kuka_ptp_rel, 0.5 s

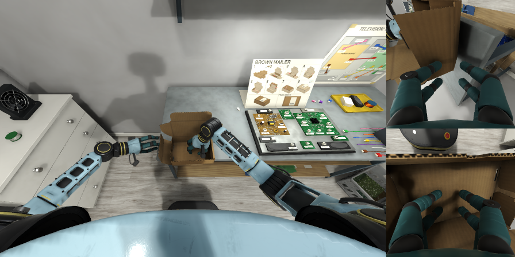R joints 21 12 -44 91 36 -86 -47, 414 -10 25, 0 28 -96, -2 96 28, 30, tips 19 -23 132, 19 23 131, -19 23 131, -19 -23 131. L joints -10 49 -17 98 113 -42 -100, 429 195 71, 41 -79 -45, 0 49 -87, 31, tips 19 24 131, 19 -24 131, -19 -24 131, -19 24 131. Torso joints 760. Base. Head 0 56. Camera 120 2 668, 56 0 -83, 0 -100 0

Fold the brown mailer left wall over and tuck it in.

R: PTP_REL {A1 0.04, A2 -0.05, A3 -0.04, A4 -0.06, A5 -0.03, A6 -0.01, A7 0.04}
R: GRIP(38.6)
L: PTP_REL {A1 4.25, A2 -1.97, A3 -6.51, A4 3.42, A5 -8.05, A6 5.55, A7 8.57}
L: GRIP(32.1)
